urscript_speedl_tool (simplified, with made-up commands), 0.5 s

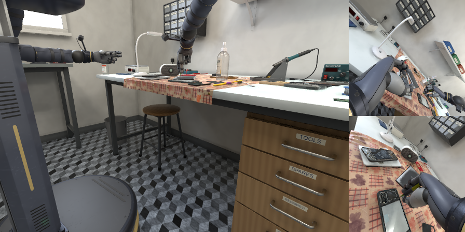R 35 39 974, -1 98 20, -9 -20 98, 5, tips 13 35 124, 24 56 126, 6 54 126, -10 41 63, -21 39 57. L -338 -49 1103, 95 0 -33, -33 0 -95, 35, tips 15 -22 124, 24 -72 125, 6 -72 125, -10 -40 66, -22 -39 59. Base. Camera 856, 0 29 96, 100 0 0

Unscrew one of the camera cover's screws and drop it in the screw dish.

right: speedl(in_tool([-0.004, 0.003, -0.002, 0.01, 0.10, -0.52]), a=5)
right: rq_move(255)
right: set_thumb([0.000, -0.004, 0.000])
right: set_index([0.000, 0.001, -0.001])
right: set_middle([0.000, 0.000, 0.000])
right: set_ring([0.000, 0.002, -0.004])
right: set_little([-0.001, 0.002, -0.004])
left: speedl(in_tool([0.000, 0.000, 0.000, 0.00, 0.00, 0.00]), a=5)
left: rq_move(163)
left: set_thumb([0.000, 0.000, 0.000])
left: set_index([0.000, 0.000, 0.000])
left: set_middle([0.000, 0.000, 0.000])
left: set_ring([0.000, 0.000, 0.000])
left: set_little([0.000, 0.000, 0.000])
set_base([0.000, 0.000, 0.000])
